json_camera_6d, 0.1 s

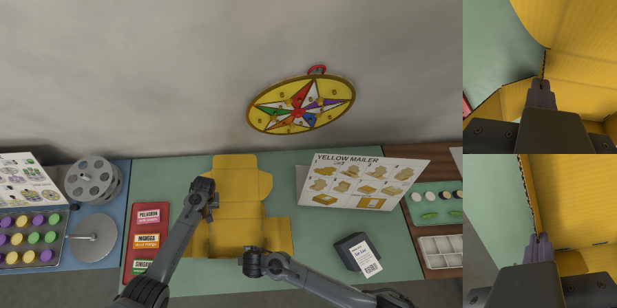R 69 410 877, 0 36 93, -2 -93 36, 3. L -95 237 941, 0 59 81, 100 -1 1, 3. Base. Head 0 69. Camera 1032, 0 -36 -93
{"right": {"position": [0.069, 0.410, 0.877], "rotation": [-1.000, 0.016, -0.005, -0.017, -0.934, 0.357], "gripper": 0.003}, "left": {"position": [-0.095, 0.237, 0.941], "rotation": [-0.014, -0.809, 0.588, 1.000, -0.012, 0.008], "gripper": 0.003}, "base": [0.000, 0.000, 0.000], "head": [0.001, 1.199]}

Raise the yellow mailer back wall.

{"right": {"position": [0.069, 0.411, 0.878], "rotation": [-1.000, 0.012, -0.005, -0.013, -0.932, 0.363], "gripper": 0.000}, "left": {"position": [-0.095, 0.247, 0.934], "rotation": [-0.010, -0.895, 0.446, 1.000, -0.009, 0.003], "gripper": 0.000}, "base": [0.000, 0.000, 0.000], "head": [0.004, 1.198]}
